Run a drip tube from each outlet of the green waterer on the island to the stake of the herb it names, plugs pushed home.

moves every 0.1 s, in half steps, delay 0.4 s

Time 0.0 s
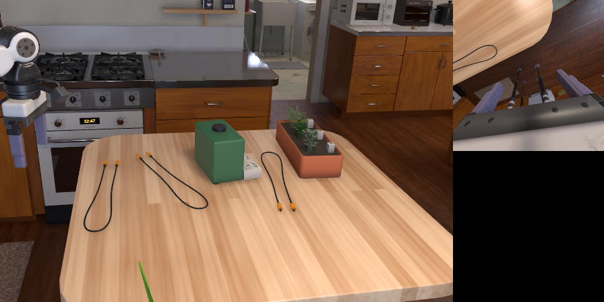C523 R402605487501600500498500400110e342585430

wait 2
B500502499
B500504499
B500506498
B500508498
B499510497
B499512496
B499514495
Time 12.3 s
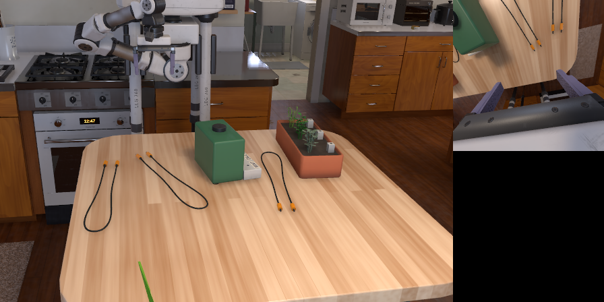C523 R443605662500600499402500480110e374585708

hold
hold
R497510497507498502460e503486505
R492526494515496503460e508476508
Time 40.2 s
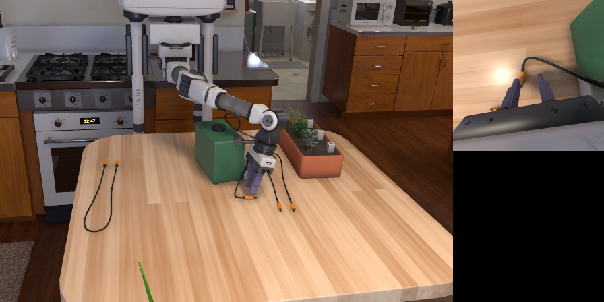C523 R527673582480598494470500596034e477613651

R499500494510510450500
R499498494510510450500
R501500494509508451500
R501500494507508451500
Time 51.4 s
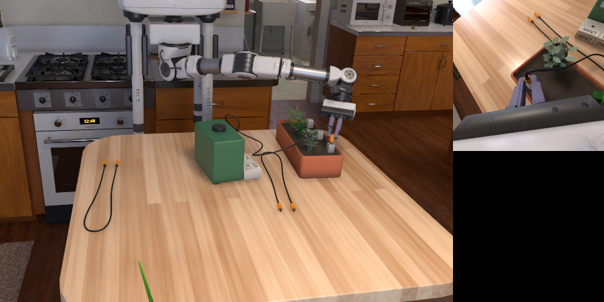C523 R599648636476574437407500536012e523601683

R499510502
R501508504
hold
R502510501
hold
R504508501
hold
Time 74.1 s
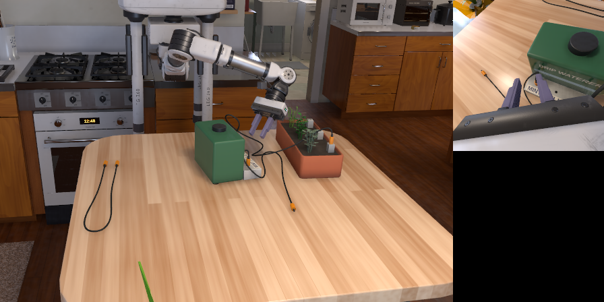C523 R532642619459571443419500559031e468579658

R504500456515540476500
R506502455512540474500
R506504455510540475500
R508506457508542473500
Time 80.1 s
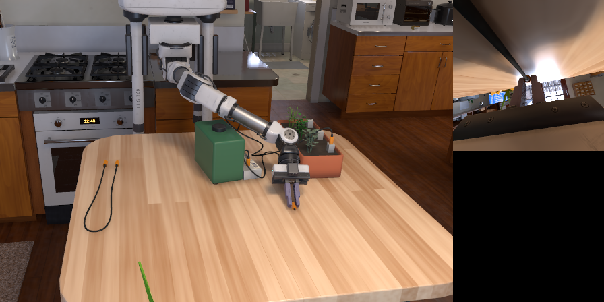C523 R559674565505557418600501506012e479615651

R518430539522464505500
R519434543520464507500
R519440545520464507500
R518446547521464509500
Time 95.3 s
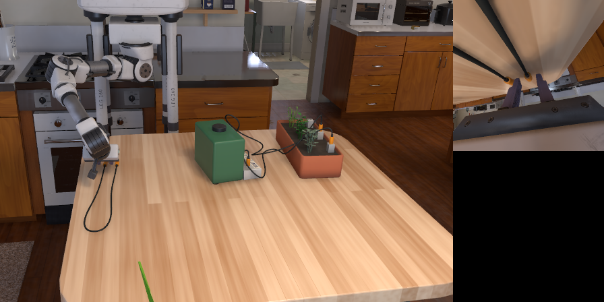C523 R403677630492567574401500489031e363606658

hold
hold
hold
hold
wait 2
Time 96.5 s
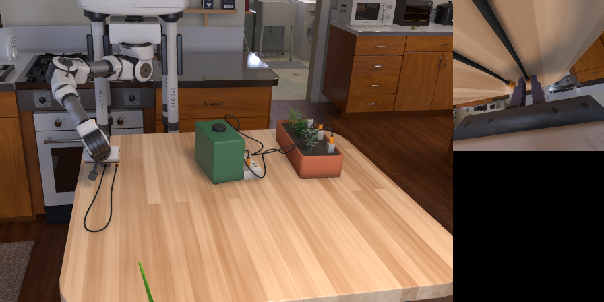C523 R404678629492567574401500490012e363607658

R586428506479512499500e515440511
R590432505479512499500
R594436506478510501500e517462504
R595438508478510501500e516482496
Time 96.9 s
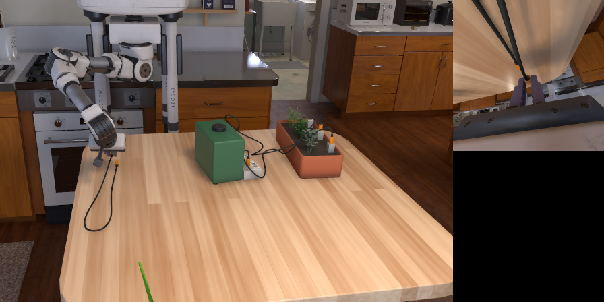C523 R411667630495573568400500493012e363597660

R596442505478512501500e516496490
R598446505478512501500e524504482
R600448506476512502500e532504478
R598450507476512502500e539504474
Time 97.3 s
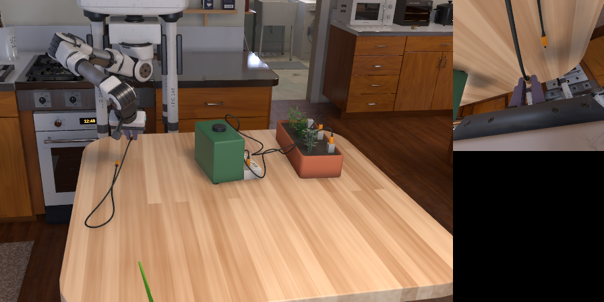C523 R430652632500583556400499501012e367586662

R598452507476512504500e550490476
R600456506474512504500e559490473
R603460508472512505500e567494471
R601464508472514505500e574492474
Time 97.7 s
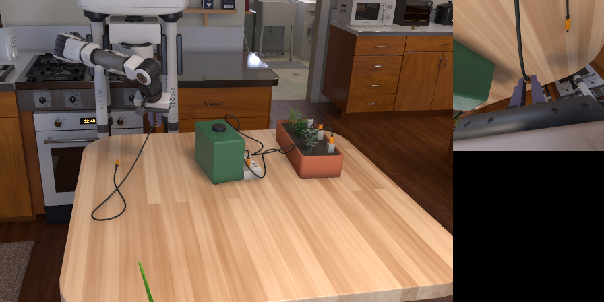C523 R450640634503591541400499509012e372586659

R598466507473514507500e583486478
R598470507471514507500e592484482
R598476507471514509500e599488484
R596484507469516510500e604486489
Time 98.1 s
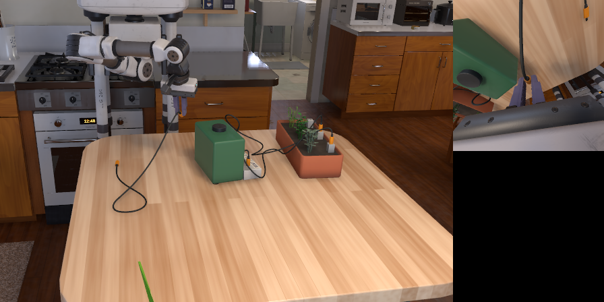C523 R471631637504597523402499518012e384584653

R594490506468516512500e607482499
R590498505466516512500e612492502
R585508504464518515500e613496509
R577522502465518517500
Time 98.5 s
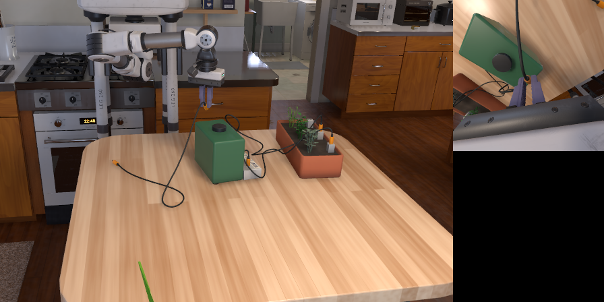C523 R492624639500600504404499529012e403581650

R566532502465518517500
R553546499465518519500
R540562494468518520500
R524578488470516520500
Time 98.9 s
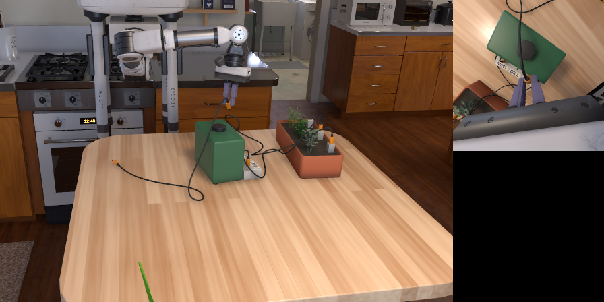C523 R511624641490598481409499541012e427579651

R509588486472514519500e563530515
R493594481476512518500e550534510
R487594479481512515500
R485580479489506507500
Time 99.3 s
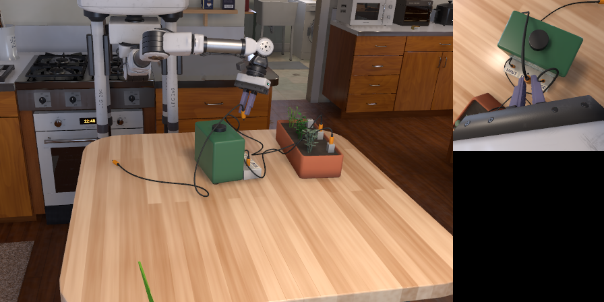C523 R523633641474588460415499553012e448580656

R486556485497502503500
R490528492500500500500
hold
hold
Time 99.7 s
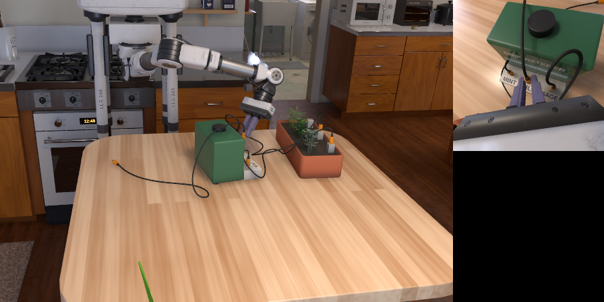C523 R523652637459575449421499562012e459588659

R500500500
hold
R502510500
R502520501
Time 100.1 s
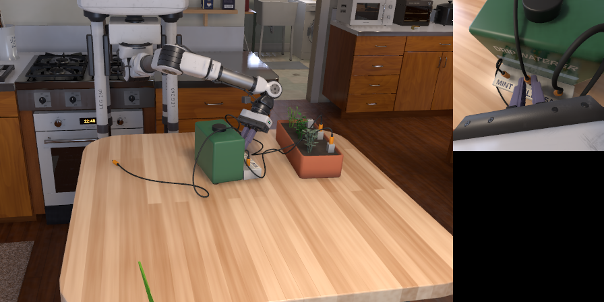C523 R521660635458574448422500562012e459592657

R502522501
R500516500
R500514500
R500516500
R500524500501500498500
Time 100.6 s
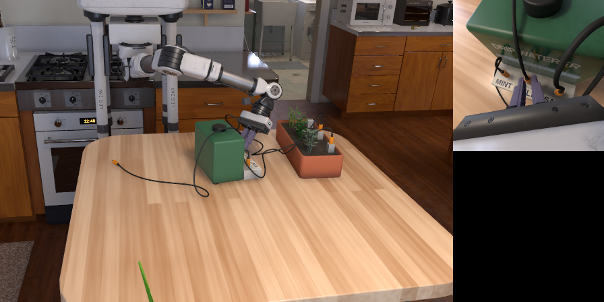C523 R521662635458574448422499562012e460593657

R500534500505500497500
R500538498507500496500
R500542498509500494500
R500542498
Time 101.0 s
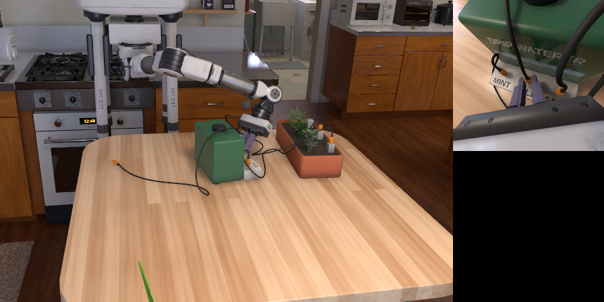C523 R521664635458574447422500562012e460594657

hold
R500520498504498499500
R500508500502498501500
R500500500500500502500
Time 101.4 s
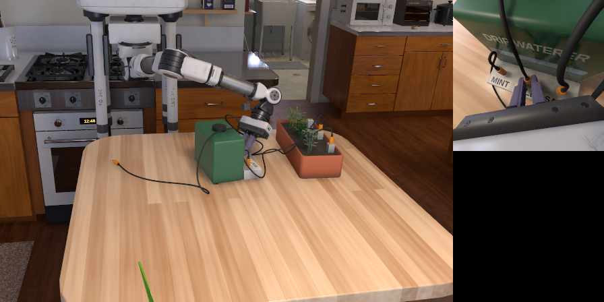C523 R521667635459575448422501563013e460596656

R500494500
hold
R500492500498500500500
hold
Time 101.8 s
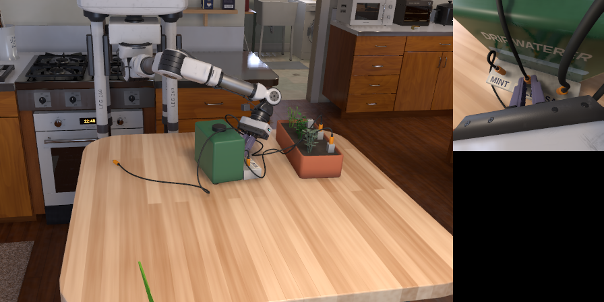C523 R521667635458575448422500563012e460595657

hold
R500498500500500500500
hold
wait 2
R500500500500500500500
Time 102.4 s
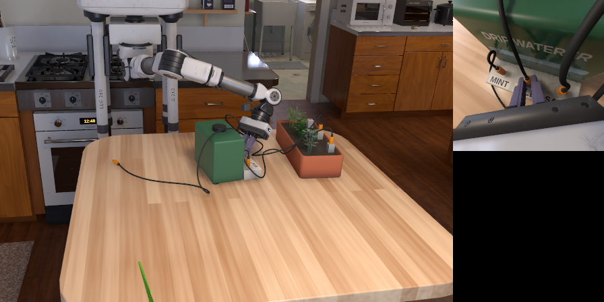C523 R521667635458575448422500563012e460595657

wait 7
R500500500500500500519
hold
hold
hold
R500498502
R511480512499500502500
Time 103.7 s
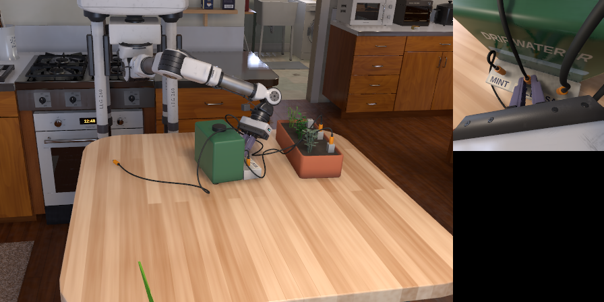C523 R521667635458575449422500563013e460595656

R522458523
R528436530500496498500
R524424529503494495500
R512412522511488493500
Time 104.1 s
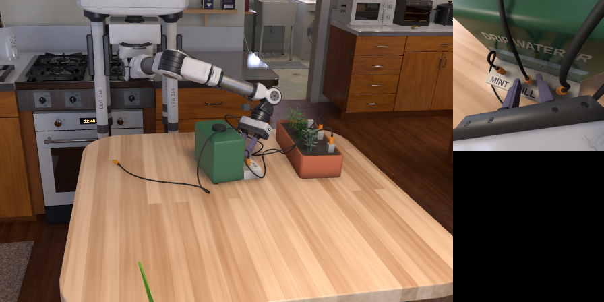C523 R521666635458575449422499563031e460595656

R496406509516484490500
R478408495519480487500
R466414486519480487500
R456422480520478489500e406470478
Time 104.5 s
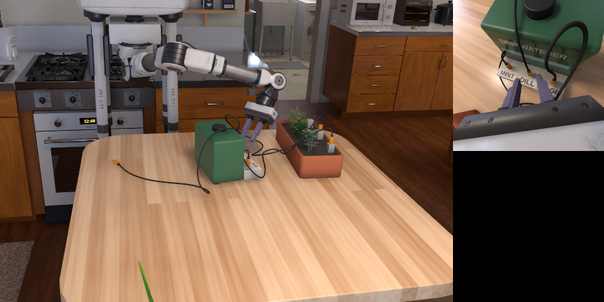C523 R526652642461576448420500560031e462590660

R447428478522478488500e402494470
R439436476524478488500e399500473
R434444473524478490500
R429450472525476492500
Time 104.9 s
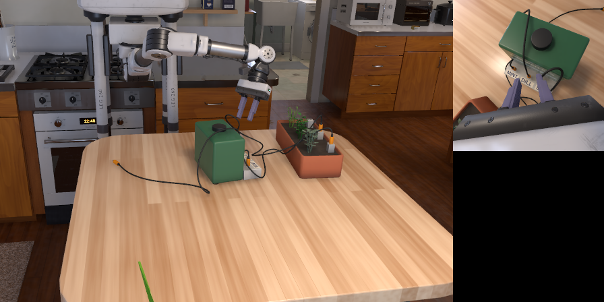C523 R521633640475585454412500548031e448578658

R424458473525476492500
R418468475525476494500
R414476476526476496500
R412484478528476495500
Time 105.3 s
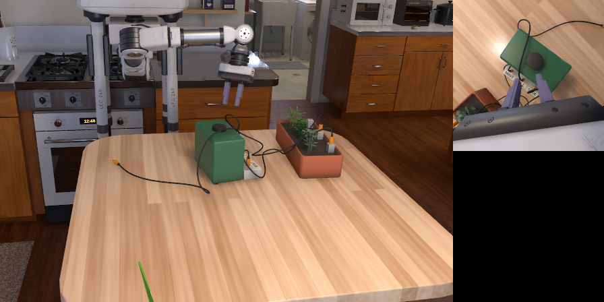C523 R508620635489594467405500532031e428577652

R411492481528476495500e420522503
R406502484528474497500
R405508488529474499500
R403518491529474501500e438530507
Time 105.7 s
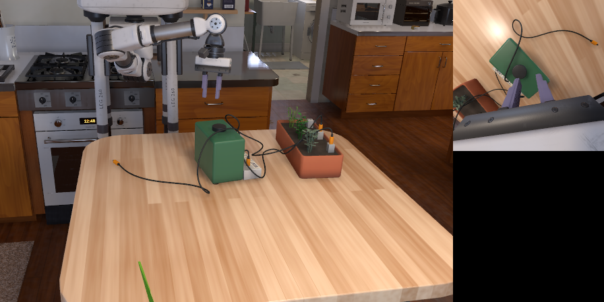C523 R491614629497598483401500514031e408579650

R404528493530474503500e440514517
R401538497530474505500e442504522
R402544503528474506500e446506521
R405552507528474506500e450506522
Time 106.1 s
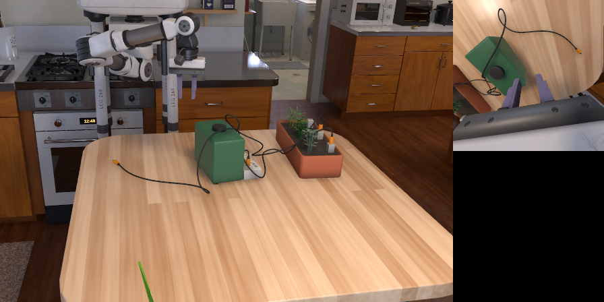C523 R472614625500600503400500495031e392585650

R407560508526476506500e457498525
R410566512527476508500e462508520
R415572515525476508500e470514511
R420580517525476510500e474514511
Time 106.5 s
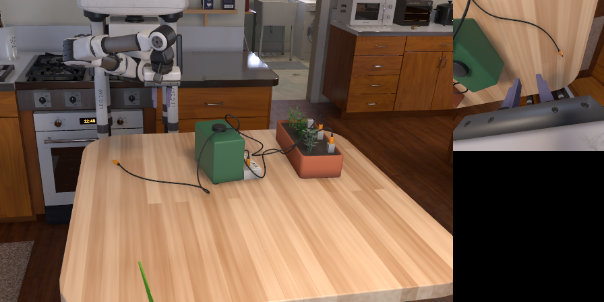C523 R451623625494597523403500476031e379588654

R423584521523476511500e475522508
R430588523521476511500e482526502
R435592522521478511500e490516500
R444594522519478512500e499520494
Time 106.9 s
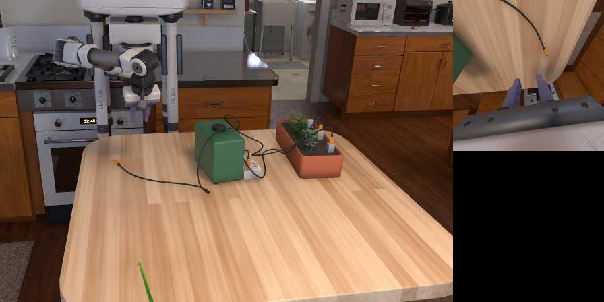C523 R433637626483591538409500460031e371590658

R453594520517480512500e511516487
R469580516513486509500e515512486
R483556508505492505500
R495530503
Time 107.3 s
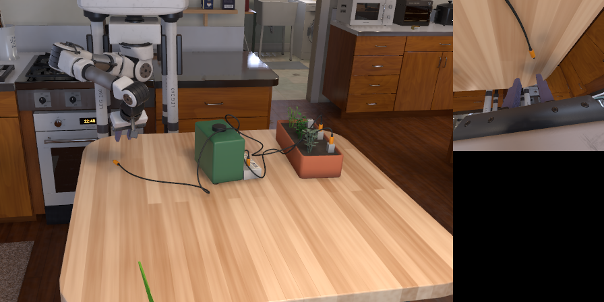C523 R418656630469582548416500445031e367594659

hold
hold
hold
R500500500
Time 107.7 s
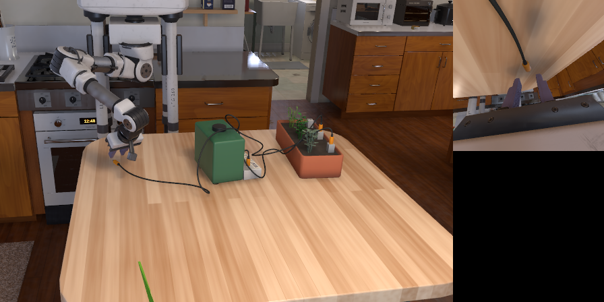C523 R412671633459576551422500438031e369597656

R500502500
R501512498
R501522496
R501526498
R500524500
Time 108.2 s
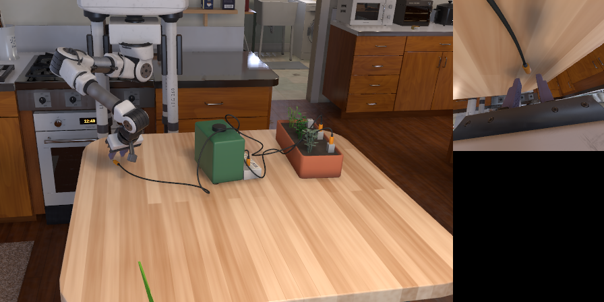C523 R412672633460576550422500438031e368598656

R500520500
R500516500
hold
R500504500
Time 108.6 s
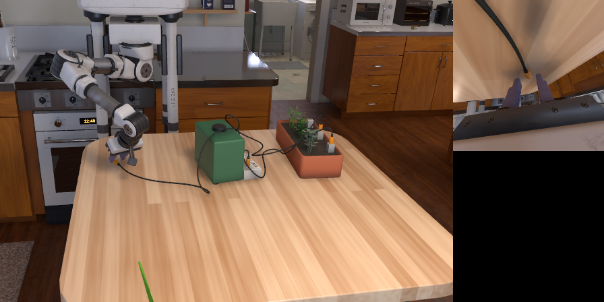C523 R412675632460576550422500438031e369600655

R500504500500500500469
hold
hold
hold
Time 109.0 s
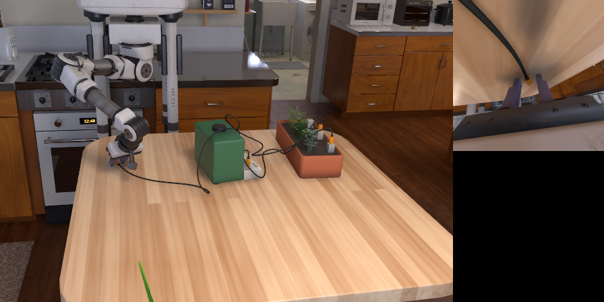C523 R412678632459576550422500438031e369602655

hold
hold
hold
hold
R505480495
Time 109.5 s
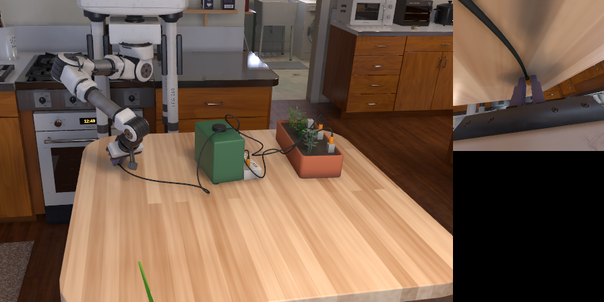C523 R412678632459576551422500438012e369602655

R512454489
R532426478
R552412467498502499500
R566410457493504496500e548458486
R574416455487508491500e547458489
R580422456483510488500
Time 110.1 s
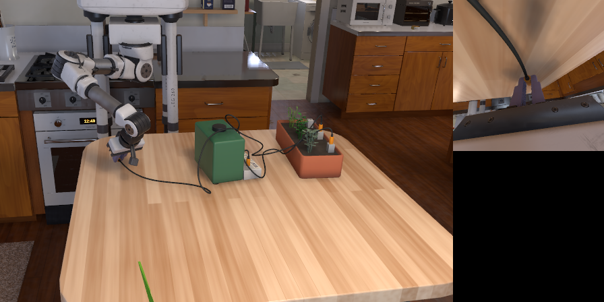C523 R414672631460576550422500438012e370600655

R585426459481510488500
R589428460481510488500
R593430461481510488500
R596434464478510487500
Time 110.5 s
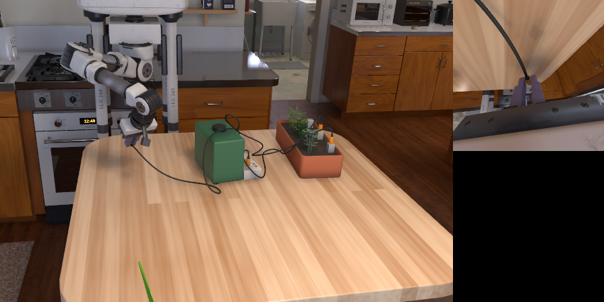C523 R429654623465581547419500441012e379592652

R599436468476512487500e559468498
R603438473476512487500e562466499
R605440476474512488500e562470501
R606446480474512488500e561472504
